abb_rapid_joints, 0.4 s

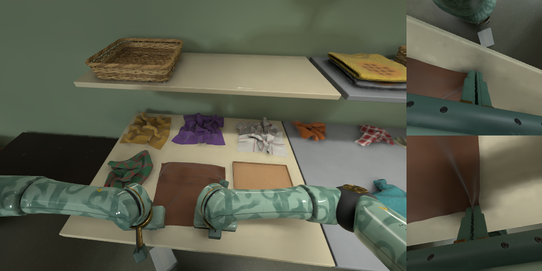R joints 56 16 -93 115 85 -115 136, 281 -11 844, 5 0 -100, 1 -100 0, 2. L joints 56 51 -96 135 74 -100 128, 265 183 843, 6 0 -100, -15 99 -1, 2. Torso joints 368. Base. Head 6 46. Camera 136 8 1406, 69 7 -72, 10 -100 0
T_ROB_R: MoveAbsJ [56.4,16.0,-93.0,115.1,85.4,-115.1,136.1], vmax, fine, tool0;
T_ROB_R: g_MoveTo 2.0;
T_ROB_L: MoveAbsJ [55.6,50.8,-95.5,134.8,73.5,-100.1,127.9], vmax, fine, tool0;
T_ROB_L: g_MoveTo 1.7;
Set_torso [368.4];
Set_base [0.0,0.0,0.0];
Set_head [5.6,45.8];

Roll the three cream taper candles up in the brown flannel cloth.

T_ROB_R: MoveAbsJ [59.9,16.0,-92.1,116.9,90.4,-117.0,138.4], vmax, fine, tool0;
T_ROB_R: g_MoveTo 3.6;
T_ROB_L: MoveAbsJ [59.6,51.2,-94.4,137.3,79.9,-103.5,128.6], vmax, fine, tool0;
T_ROB_L: g_MoveTo 0.0;
